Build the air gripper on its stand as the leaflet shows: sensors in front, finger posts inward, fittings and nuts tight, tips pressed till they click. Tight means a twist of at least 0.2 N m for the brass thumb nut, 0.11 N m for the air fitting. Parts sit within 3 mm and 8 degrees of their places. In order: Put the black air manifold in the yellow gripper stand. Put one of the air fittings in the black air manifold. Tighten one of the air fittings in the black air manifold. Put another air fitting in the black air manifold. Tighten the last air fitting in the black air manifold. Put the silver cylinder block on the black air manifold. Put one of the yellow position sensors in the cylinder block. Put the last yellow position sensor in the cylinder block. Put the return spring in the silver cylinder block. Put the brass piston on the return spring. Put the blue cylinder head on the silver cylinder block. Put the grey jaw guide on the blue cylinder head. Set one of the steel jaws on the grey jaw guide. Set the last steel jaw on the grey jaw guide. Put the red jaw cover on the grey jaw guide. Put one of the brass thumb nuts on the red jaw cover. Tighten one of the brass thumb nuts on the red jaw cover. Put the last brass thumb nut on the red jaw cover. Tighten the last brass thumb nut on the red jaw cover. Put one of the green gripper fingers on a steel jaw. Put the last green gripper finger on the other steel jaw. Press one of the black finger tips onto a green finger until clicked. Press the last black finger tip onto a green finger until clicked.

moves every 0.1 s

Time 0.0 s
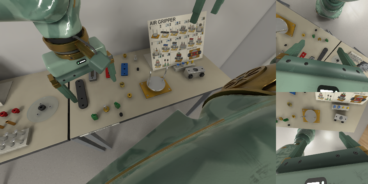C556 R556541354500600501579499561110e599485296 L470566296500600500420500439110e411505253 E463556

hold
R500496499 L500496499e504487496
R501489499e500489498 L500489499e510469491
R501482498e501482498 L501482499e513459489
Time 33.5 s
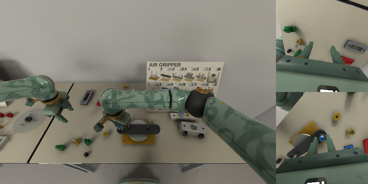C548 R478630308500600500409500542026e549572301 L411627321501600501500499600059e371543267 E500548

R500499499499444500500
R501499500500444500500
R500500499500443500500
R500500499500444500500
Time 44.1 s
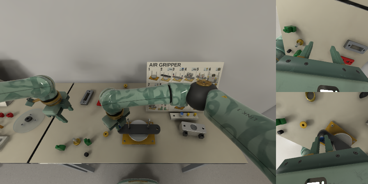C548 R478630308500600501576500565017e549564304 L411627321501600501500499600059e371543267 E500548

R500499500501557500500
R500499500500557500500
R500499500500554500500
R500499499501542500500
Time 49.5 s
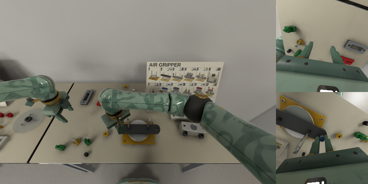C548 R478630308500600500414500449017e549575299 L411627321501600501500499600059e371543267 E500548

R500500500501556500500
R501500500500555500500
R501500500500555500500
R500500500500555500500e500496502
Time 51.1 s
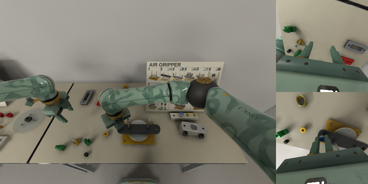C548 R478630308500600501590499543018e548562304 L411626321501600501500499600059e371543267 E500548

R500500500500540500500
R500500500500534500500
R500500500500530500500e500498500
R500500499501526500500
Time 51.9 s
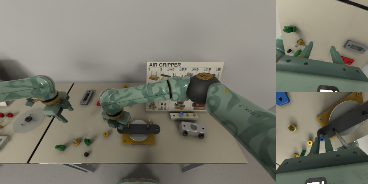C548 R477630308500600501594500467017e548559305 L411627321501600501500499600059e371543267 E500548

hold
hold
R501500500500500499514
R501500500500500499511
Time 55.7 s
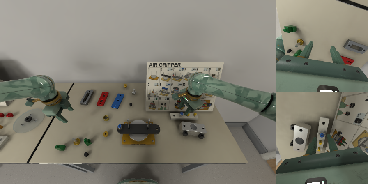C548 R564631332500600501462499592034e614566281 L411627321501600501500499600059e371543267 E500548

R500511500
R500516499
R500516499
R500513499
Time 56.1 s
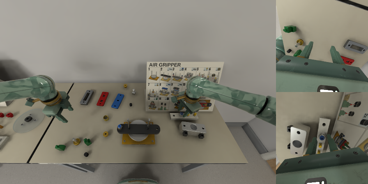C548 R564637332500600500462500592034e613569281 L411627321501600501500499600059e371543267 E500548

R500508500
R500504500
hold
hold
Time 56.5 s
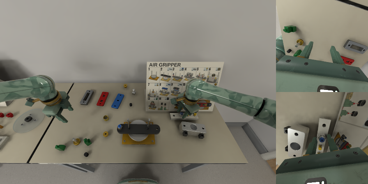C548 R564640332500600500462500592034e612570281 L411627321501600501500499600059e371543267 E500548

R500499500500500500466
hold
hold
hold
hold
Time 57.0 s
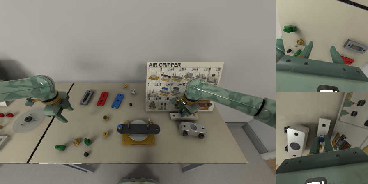C548 R564639332500600500462500592017e612570281 L411627321501600501500499600059e371543267 E500548

hold
R500494500
R499488500
R498482499500499500500
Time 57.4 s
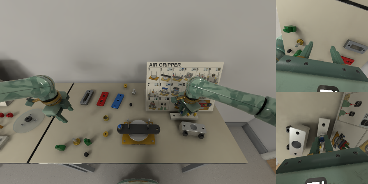C548 R563636332500600501461499592017e613569281 L411627321501600501500499600059e371543267 E500548

R494479496500496500500
R484479490500485500500
R474480483500472500500
R470484480500462500500
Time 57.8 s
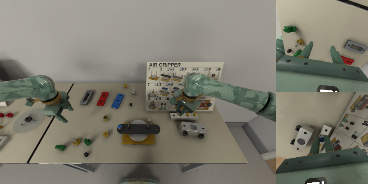C548 R555628327500600501437499577017e613566283 L411627321501600501500499600059e371543267 E500548

R470489481499457500500
R472492483499455500500
R474493484499454500500
R476494484500454500500
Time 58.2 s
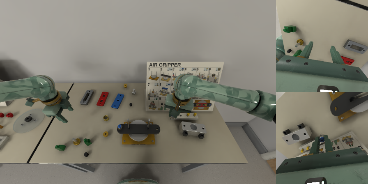C548 R545625321500600500404500530017e608567286 L411627321501600501500499600059e371543267 E500548

R476494485500455500500
R477494485500455500500
R478493486499454500500
R480494487499454500500e486508506
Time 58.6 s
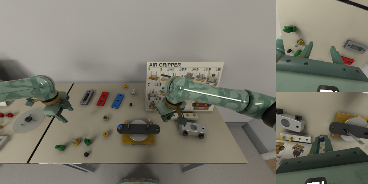C548 R534622314501600500410500456017e603568290 L411627321501600501500499600059e371543267 E500548

R481494488500455501500
R481496488500455501500
R482499488500457500500
R486507491500468500500
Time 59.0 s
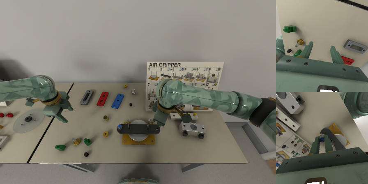C548 R526621309500600500454500411017e597572292 L411627321501600501500499600059e371543267 E500548

R492514494500482500500
R496515497500492500500
R499511499
R500505500
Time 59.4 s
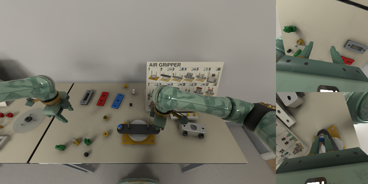C548 R525627308500600500465500406017e594576291 L411627321501600501500499600059e371543267 E500548

hold
R500500499500500500500
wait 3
R500501499
R500502499
R500503499
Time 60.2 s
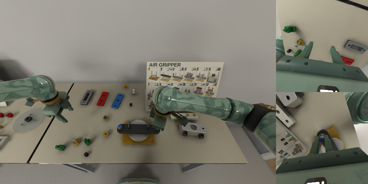C548 R525628308501600500465500406017e594577290 L411627321501600501500499600059e371543267 E500548

R500504500
R500504500
R500504499
R500503499
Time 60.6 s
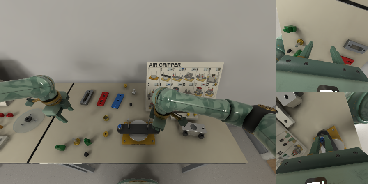C548 R525629308501600500465500406017e594578290 L411627321501600501500499600059e371543267 E500548

R500503499
R500501500
hold
hold
R500500500500509500500
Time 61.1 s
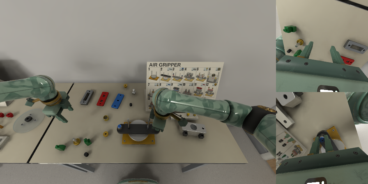C548 R525630308501600500465500406017e594579290 L411627321501600501500499600059e371543267 E500548

R500500500501521500500
R500500500501537500500e501500500
R500500500500549501500
R500500500500554500500
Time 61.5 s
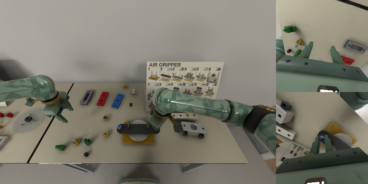C548 R525630308500600500424500435017e595578290 L411627321501600501500499600059e371543267 E500548

R500500500501556500500
R500500500501557500500
R500500500500556500500e500496502
R501500500500556500500
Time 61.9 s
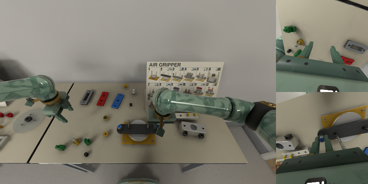C548 R525630308500600501401500511017e595575291 L411627321501600501500499600059e371543267 E500548

R501500500500557500500
R501500500500557500500
R500500500500557500500e501497502
R500500499500557500500
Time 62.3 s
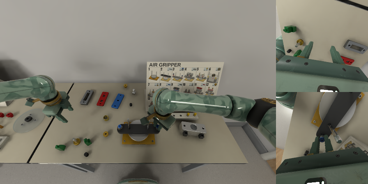C548 R525630308500600501441499581017e595573292 L411627321501600501500499600059e371543267 E500548

R501500499500557500500
R501500499501556500500
R501500500501556500500
R501500500500556501500e501497501
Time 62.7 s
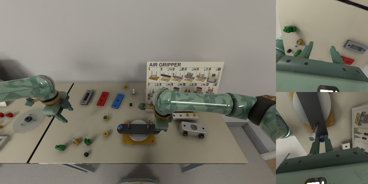C548 R525630308500600501520499598017e595570294 L411626321501600501500499600059e371543267 E500548

R501500500500556501500
R501500499500556500500
R501500499500557500500
R501500499500557500500e499496501
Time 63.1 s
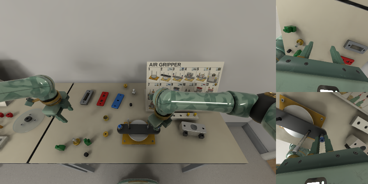C548 R525630308499600501586500551017e596568294 L411626321501600501500499600059e371542267 E500548

R500500499500556500500
R500500499500557500500
R500500499500555500500
R500500499500543500500
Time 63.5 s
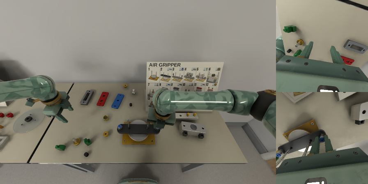C548 R525630308500600501596500472017e595566295 L411627321501600501500499600059e371543267 E500548

R500499499500529500500
R500499500500515500500
hold
hold
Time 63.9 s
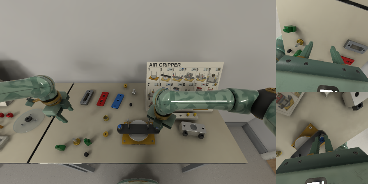C548 R525630308500600501585500447017e595565296 L411627321501600501500499600059e371543267 E500548

R500500500500500500515
R500500499500500500509
hold
hold
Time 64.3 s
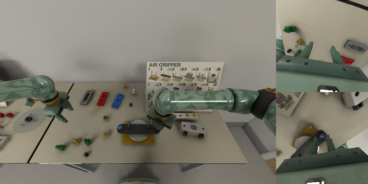C548 R525630308500600501585500447026e595566296 L411627321501600501500499600059e371543267 E500548

R500499500500498500500
R500499500500491500500e500504499
R500500500500480500500
R501500500500464500500
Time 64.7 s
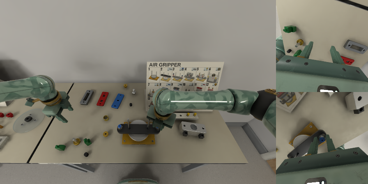C548 R525630308500600501592500460026e595567295 L411627321501600501500499600059e371543267 E500548

R501499500500451500500
R500500500500445500500
R500500499500444500500
R500500499500444499500e500507497
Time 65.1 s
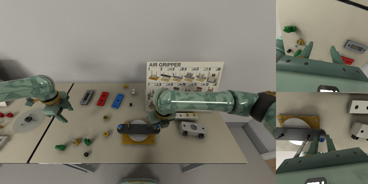C548 R525630308500600501597500525026e596568294 L411626321501600501500499600059e371543267 E500548

R500499500500444499500
R500500500500444500500
R500500499500443500500
R500500499500444500500
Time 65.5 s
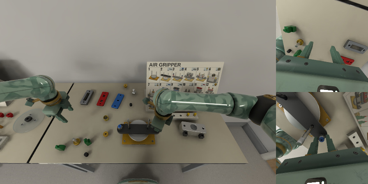C548 R525630308500600501538499592026e596570293 L411627321501600501500499600059e371543267 E500548

R499499500500443500500
R500500500500443500500e499507497
R500500500500444500500
R500500499500444500500
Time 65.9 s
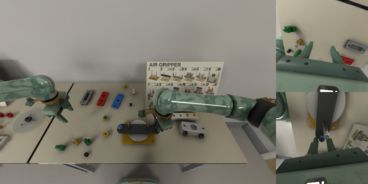C548 R525630308499600500466499594026e595573292 L411627321501600501500499600059e371543267 E500548

R500499499501444500500
R500499499501443500500e499507497
R500500500500443499500
R500500500500443499500
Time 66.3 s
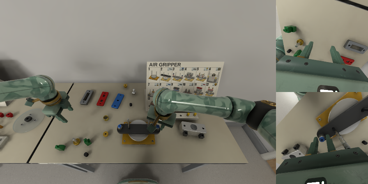C548 R525630308500600500404500530026e595575291 L411626321501600501500499600059e371543267 E500548

R500500500500443500500
R500500499500444500500
R501499500500444500500e499507495
R500499500500443500500
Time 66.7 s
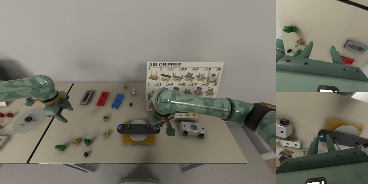C548 R525630308500600500409500459026e595577290 L411626321501600501500499600059e371542267 E500548

R500500499500446500500
R500500500500458500500
R500500500500471500500
R500500500500485500500
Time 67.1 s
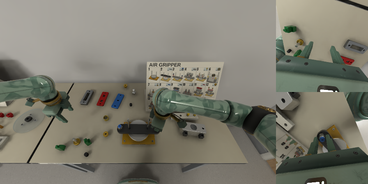C548 R525630308500600500460501408026e594579289 L411627321501600501500499600059e371543267 E500548

hold
hold
R500499499
R500499499500500500474
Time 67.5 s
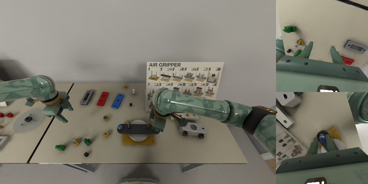C548 R525630308500600500464501407026e594579289 L411627321501600501500499600059e371543267 E500548

hold
hold
hold
R500500500500505500500
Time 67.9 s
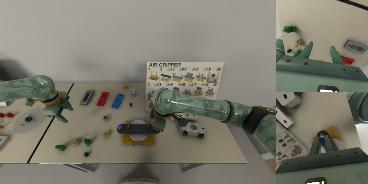C548 R525630308500600500465501406017e594579289 L411627321501600501500499600059e371543267 E500548

R500500500500514500500
R500500500500528500500
R500500500500543500500e501498501
R500500500500553500500
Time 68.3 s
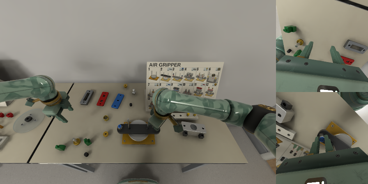C548 R525630308500600500425500434017e594578290 L411627321501600501500499600059e371543267 E500548

R500500500501557500500
R500500500501557500500
R500500500500557500500
R500500500500556500500e501497501
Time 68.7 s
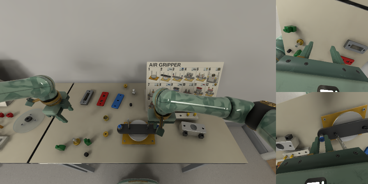C548 R525630308500600500401500511017e595575291 L411627321501600501500499600059e371543267 E500548

R500500500500556500500
R500500499501557500500
R500500499501557500500
R500499499500556501500
